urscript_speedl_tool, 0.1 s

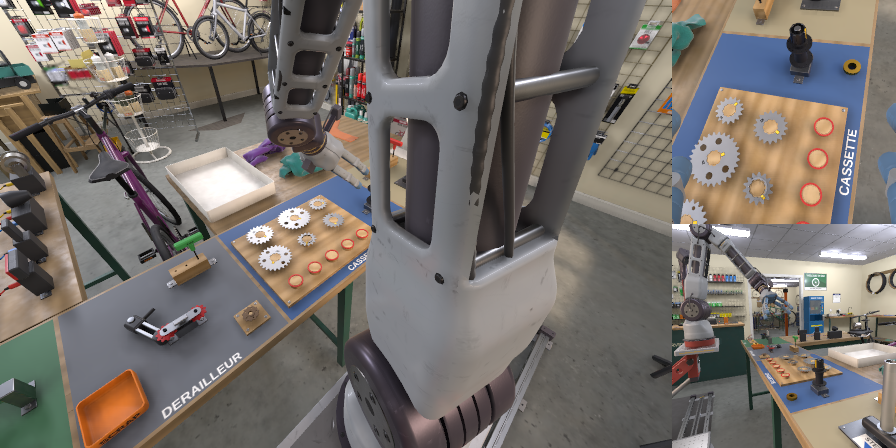R -3 324 575, 27 72 64, 85 13 -51, 126, tips 18 -74 147, 18 74 147, -18 74 147, -18 -74 147. Base. Camera 631, 0 67 75, 100 0 0

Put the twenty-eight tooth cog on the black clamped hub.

speedl(in_tool([0.000, 0.000, 0.000, 0.00, 0.00, 0.00]), a=5)
rq_move(0)
set_thumb([0.000, 0.000, 0.000])
set_index([0.000, 0.000, 0.000])
set_middle([0.000, 0.000, 0.000])
set_ring([0.000, 0.000, 0.000])
set_base([0.000, -0.220, 0.01])
